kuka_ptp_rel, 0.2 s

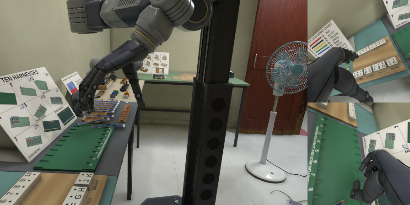R joints 56 44 -103 102 41 -53 3, 421 -54 85, 0 0 -100, 65 76 0, 16, tips 17 25 107, 17 69 108, 6 44 74, -10 40 66, -21 39 60. L joints -5 85 91 131 -54 -113 -118, 302 380 274, 0 0 -100, -100 0 0, 96, tips 15 12 123, 21 -106 124, 4 -106 125, -13 -107 122, -28 -104 102. Torso joints 656. Base. Camera 307 833 411, -19 -94 -28, -98 19 4

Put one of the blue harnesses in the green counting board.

R: PTP_REL {A1 -1.24, A2 0.09, A3 -1.69, A4 -2.49, A5 2.48, A6 2.96, A7 -4.43}
R: GRIP(16.0)
